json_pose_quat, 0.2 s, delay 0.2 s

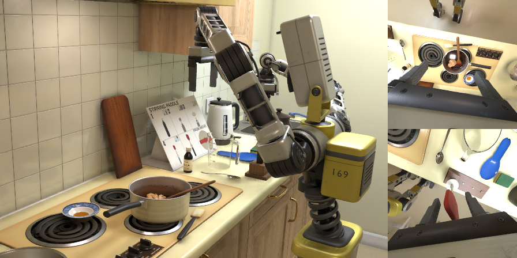R 393 -383 285, 0 0 -100, 66 -75 0, 60. L 368 142 453, 0 0 -100, 0 100 0, 110. Base. Camera -375 1341 673, 52 -81 -25, -83 -55 4
{"right": {"position": [0.393, -0.383, 0.285], "rotation": [0.002, 0.935, 0.354, -0.001], "gripper": 0.060}, "left": {"position": [0.368, 0.142, 0.453], "rotation": [0.000, -0.001, 1.000, 0.000], "gripper": 0.110}, "base": [0.000, 0.000, 0.000]}

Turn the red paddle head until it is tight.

{"right": {"position": [0.393, -0.383, 0.286], "rotation": [0.000, 0.689, 0.725, 0.000]}}
